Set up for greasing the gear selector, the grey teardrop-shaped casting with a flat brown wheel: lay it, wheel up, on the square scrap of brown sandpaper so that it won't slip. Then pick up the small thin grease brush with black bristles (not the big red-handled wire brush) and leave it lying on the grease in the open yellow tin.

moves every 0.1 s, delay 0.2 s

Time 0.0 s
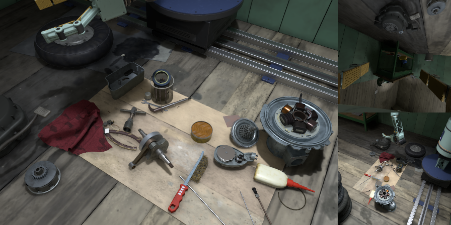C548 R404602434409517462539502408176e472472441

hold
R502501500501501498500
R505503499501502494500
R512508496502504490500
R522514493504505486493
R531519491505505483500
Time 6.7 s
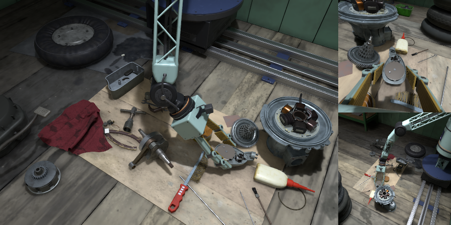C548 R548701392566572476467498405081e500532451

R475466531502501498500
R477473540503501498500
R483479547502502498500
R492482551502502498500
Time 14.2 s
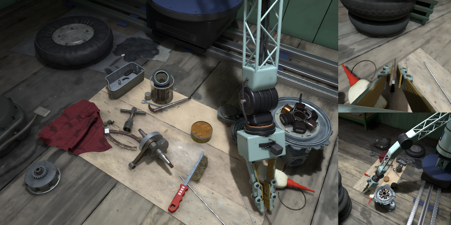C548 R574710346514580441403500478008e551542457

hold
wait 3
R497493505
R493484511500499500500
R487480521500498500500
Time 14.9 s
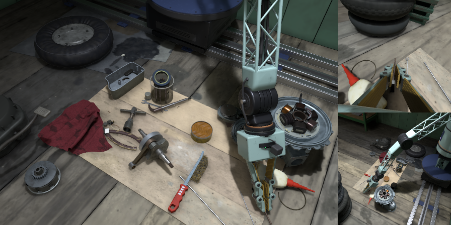C548 R574709346514580442403500478007e551539455

R483481530501497500500
R480483536501496499500
R477486539502496499500
R476490541501495499500
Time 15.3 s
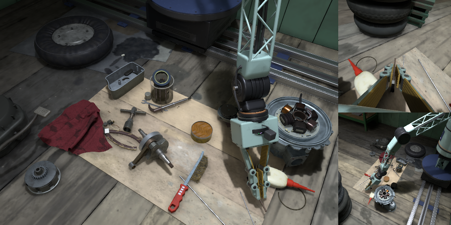C548 R567701357515578440403499475007e548521446

R475492542501495500500
R474495542501496499500
R473496542500496499500
R474499542500495499500
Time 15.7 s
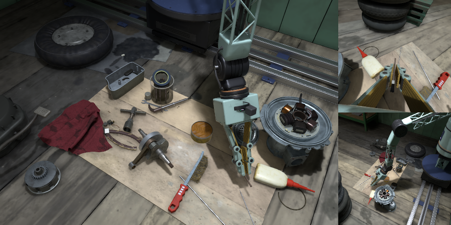C548 R557696375519578441405499469007e538512441

R473500542500495499500
R473501543500495499500
R473501542500495499500
R475502538500496498500
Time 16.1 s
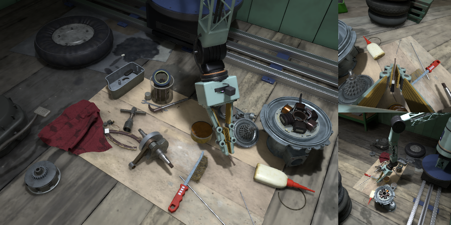C548 R543695396523578441407499462007e524511440

R478503533500497498500
R483504524500497499500
R489505516
R495503507
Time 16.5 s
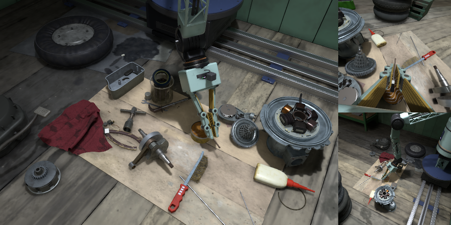C548 R534696410526577442409500458007e509514442

R498501502
hold
hold
R500505500
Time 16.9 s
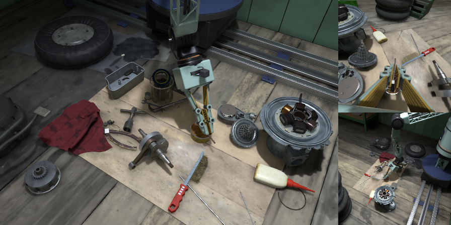C548 R532697412527577443410500457007e507515443

R499509500
R499509500
R500506500
R500503500
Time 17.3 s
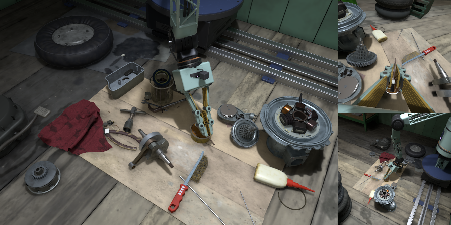C548 R532700412528577443410500457007e507518444

R500501500500501501500
hold
hold
R500500500500500500522
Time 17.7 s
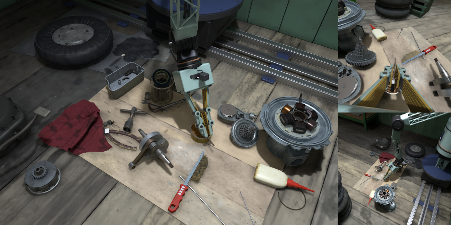C548 R532701412527577442409500458007e508519444

hold
hold
hold
R500499499
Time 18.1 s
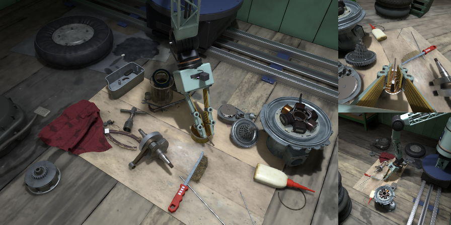C548 R532701412527577442409500458029e508519444

R500492499
R500482500500500500504
R499471504
R497465507500499500511
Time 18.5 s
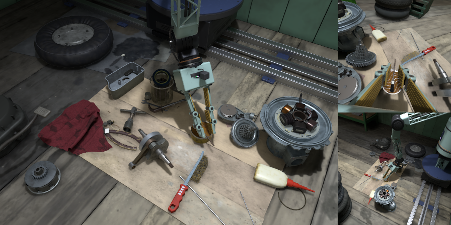C548 R532695413526577442409499458033e508515443

R494461512
R492462516501500499506
R493465516
R494471514500499499503
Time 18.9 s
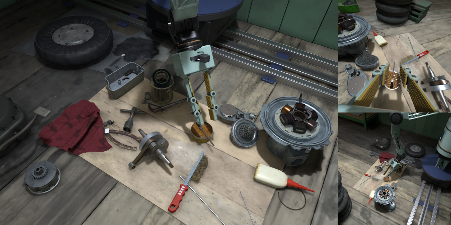C548 R530680417526577442409499458047e504500438

R496480510
R497487506
R499494503
hold
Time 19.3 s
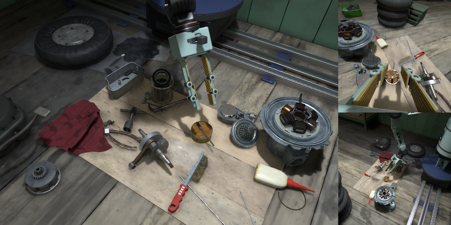C548 R528670422526577442409499458050e500491437

hold
hold
hold
hold
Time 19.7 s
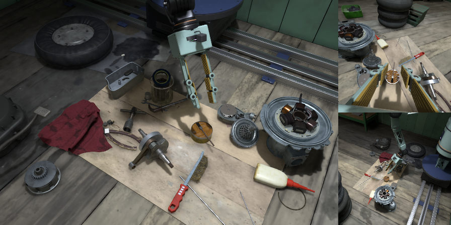C548 R528670422527577442409500458050e499491437

hold
hold
hold
hold
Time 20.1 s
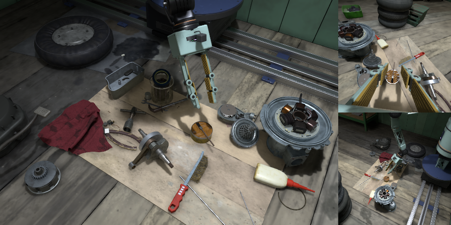C548 R528670422527577442409500458050e499491437

hold
hold
hold
hold
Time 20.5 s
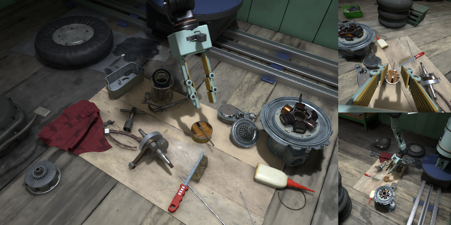C548 R528670422527577442409500458050e499491437

done
